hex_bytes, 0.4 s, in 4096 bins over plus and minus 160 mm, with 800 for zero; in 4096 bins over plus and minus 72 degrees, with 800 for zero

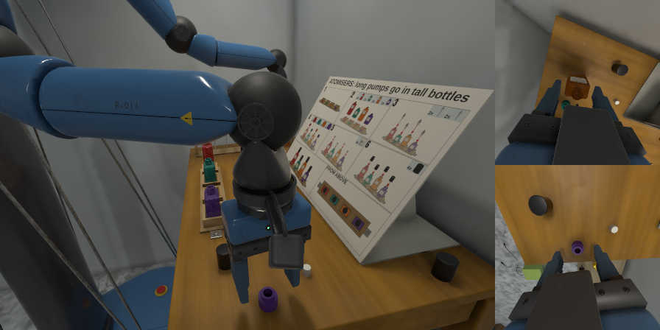R 12 269 228, 0 100 0, 95 0 30, 61. L 130 221 906, 15 99 5, 34 0 -94, 61. Base. Camera 315, -2 40 92, 100 5 0

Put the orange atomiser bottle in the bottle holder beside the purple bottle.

8008008008008008005A57F77FF85E80080080058E800800800
